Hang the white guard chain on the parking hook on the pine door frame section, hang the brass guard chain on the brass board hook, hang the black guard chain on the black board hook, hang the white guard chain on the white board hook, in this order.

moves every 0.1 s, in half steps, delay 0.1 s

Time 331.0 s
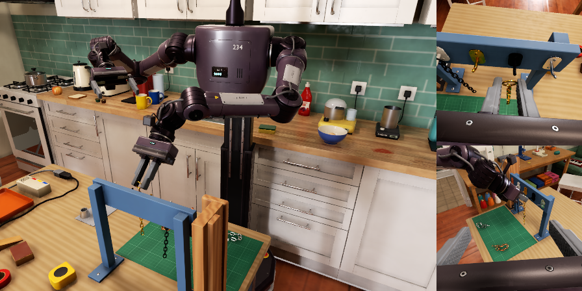C525 R424563492552539423418497443110e409567611 L455605419467568435411500545020e557565477

L543498482
L540500477
L528502476
L517502478
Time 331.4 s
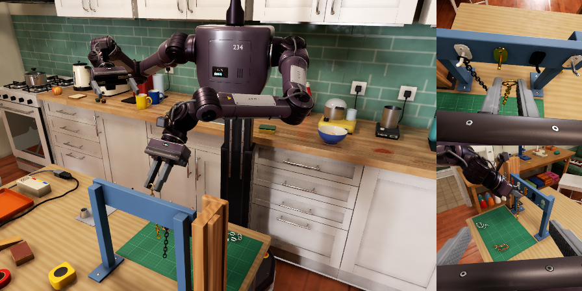C525 R424563492551539423418497443110e409567611 L464605415467569435411500545020e565566476

L510500487
hold
hold
hold
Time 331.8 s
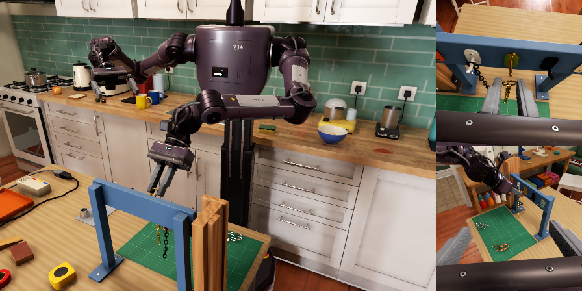C525 R424563492551539423418497443110e409567611 L465606412467569435411500545020e566565475

L499498494
L494500485
L492506483
L494510485
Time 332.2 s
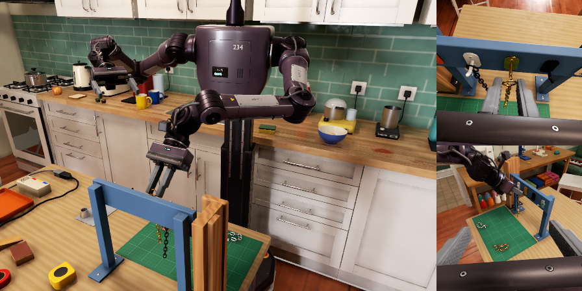C525 R424563492551539423418497443110e409567611 L465606410467569435411500545020e565564475

L496510487498500502500
L496508487
L497506492
L499504496500500500500
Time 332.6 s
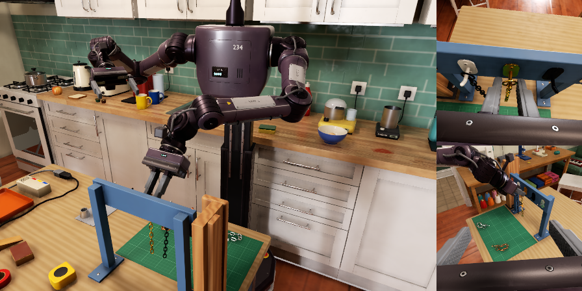C525 R424563492551539423418497443110e409567611 L463608406467568434411500545020e562563475

hold
L502498500
hold
hold
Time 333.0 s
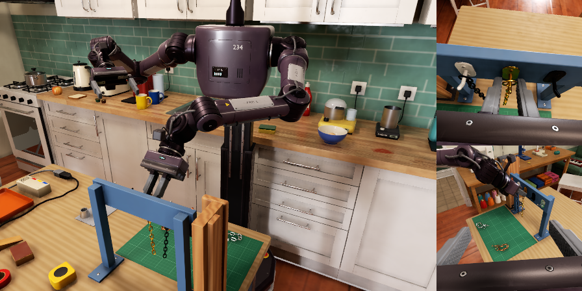C525 R424563492551539423418497443110e409567611 L462609406467568435411500545020e561563475

L504498503500500500520
hold
hold
hold
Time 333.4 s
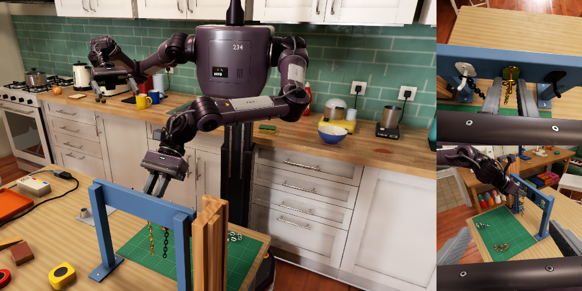C525 R424563492551539423418497443110e409567611 L462609406467568435411500545020e561563475

hold
hold
hold
hold
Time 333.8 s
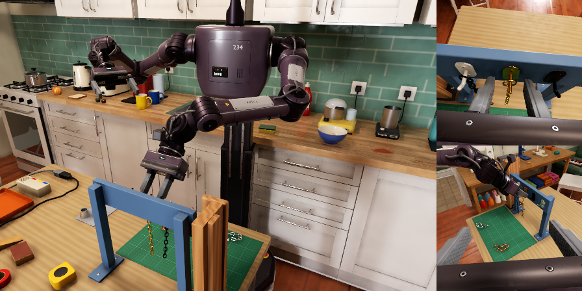C525 R424563492551539423418497443110e409567611 L462609406467568435411500545040e561563475

L507496509
L512492518
L516488527
L522486531
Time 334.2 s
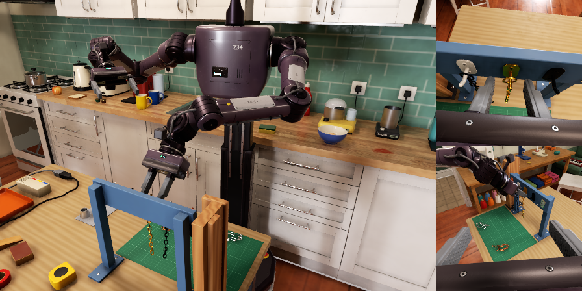C525 R424563492551539423418497443110e409567611 L463609407467568435411500545040e563564475

L534486529
L546486520
L555490500
L557496482
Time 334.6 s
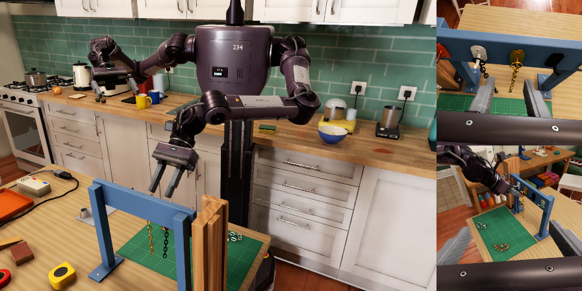C525 R424563492552539423418497443110e409567611 L469606413467568434411500545040e571566475

L547500470
L528502470
L514500484
hold
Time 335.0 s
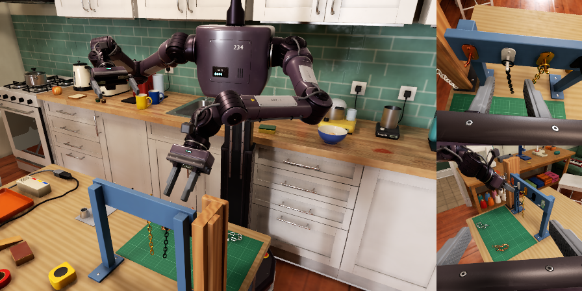C525 R425562492551539423418497443110e409567611 L479606407467568435411500545040e578565475

hold
L504498503
L502500498
L496506485
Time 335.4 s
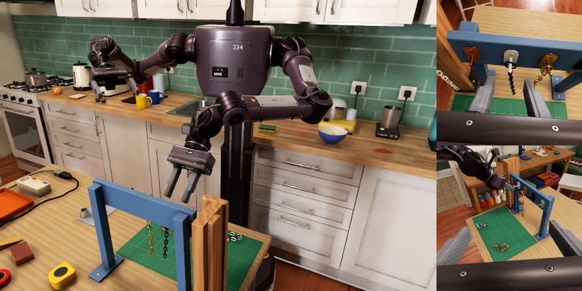C525 R424563492551539423418497443110e409567611 L479606407467568435411500545040e578565475

L488512472
L484514468
L486512472500500500475
L492506483
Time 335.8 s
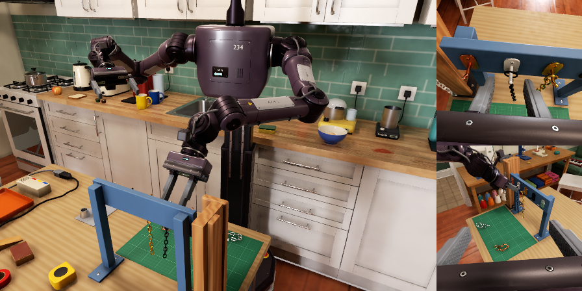C525 R424563492551539423418497443110e409567611 L477608401467568435411500545040e574563474

L499500494
hold
hold
hold
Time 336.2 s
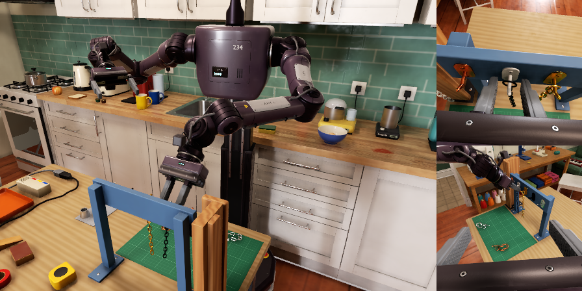C525 R424563492551539423418497443110e409567611 L475610398467568435411500545024e571563474

hold
hold
hold
hold
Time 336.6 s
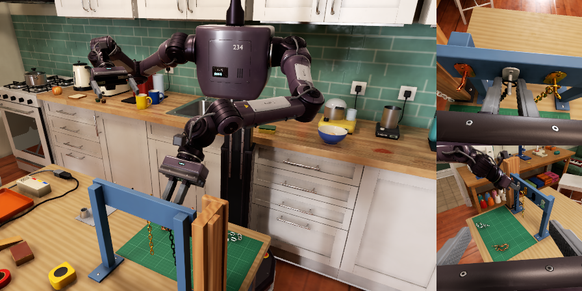C525 R424563492551539423418497443110e409567611 L475610398467568435411500545020e571563474

L505496505
L507492509
L508488513
L512488518
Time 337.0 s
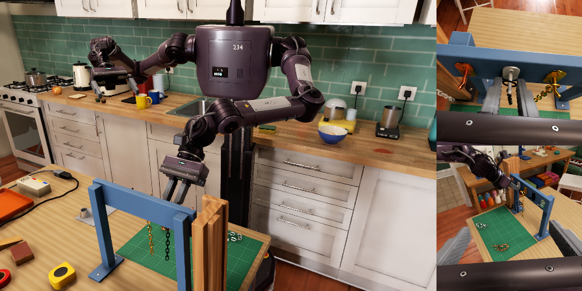C525 R424563492551539423418497443110e409567611 L475609399467568435411500545020e572563474

L515486522
L515484526
L505486535
L494490542
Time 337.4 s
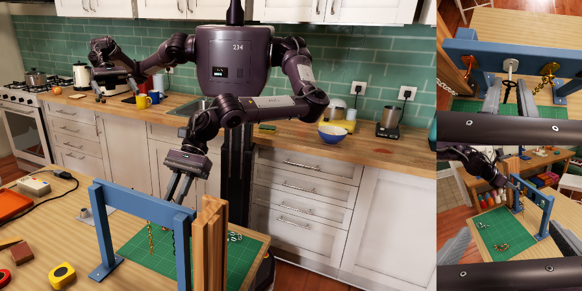C525 R424563492551539423418497443110e409567611 L477606404467568435411500545020e576564474

L474492541
L454496538
L438498538
L430498539
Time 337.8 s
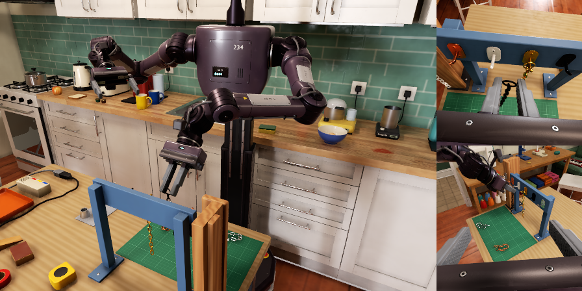C525 R424562492551539423418497443110e409567611 L472605412467568435411500545020e572565475

L435498533
L444500525
L456500512
L467502504
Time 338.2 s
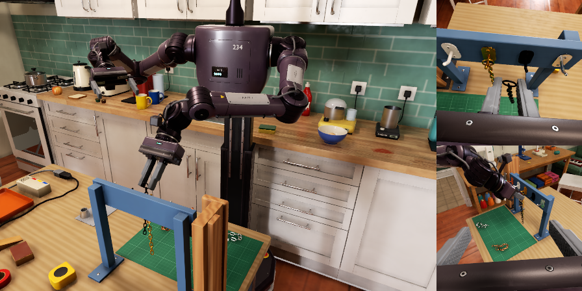C525 R424563492551539423418497443110e409567611 L457605419467568435411500545020e559565476

L484500500
hold
hold
hold
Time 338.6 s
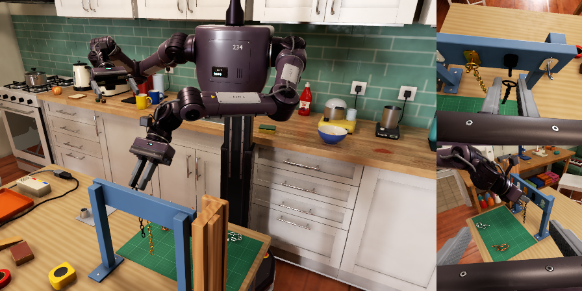C525 R424563492551539423418497443110e409567611 L452606419467568435411500545020e554563477

L499500494
L494502487
L492506485
L494510485
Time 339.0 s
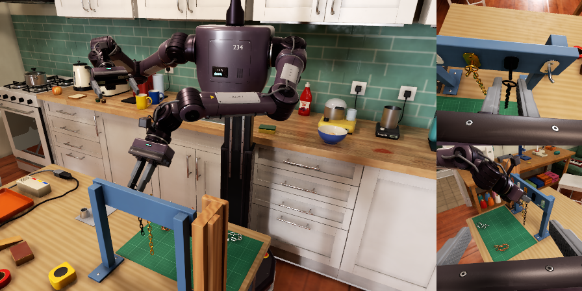C525 R424562492551539423418497443110e409567611 L451606417467568435411500545020e553563477

L496510485
L498508486
L497506492
L499502496
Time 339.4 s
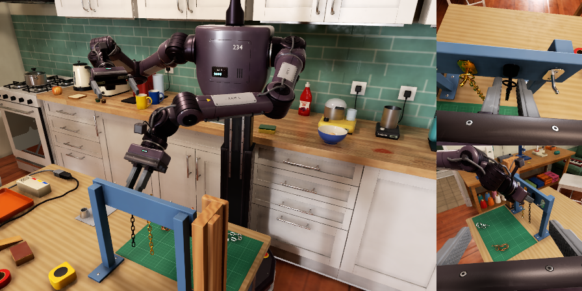C525 R424563492551539423418497443110e409567611 L449609413467568435411500545020e550561477

hold
hold
hold
hold
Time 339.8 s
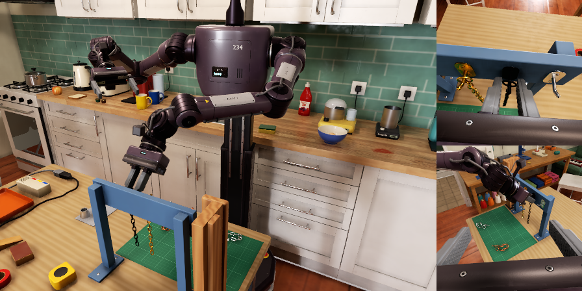C525 R424563492551539423418497443110e409567611 L448609412467568435411500545020e549561477

L504500501500500502520
hold
L504498503
hold
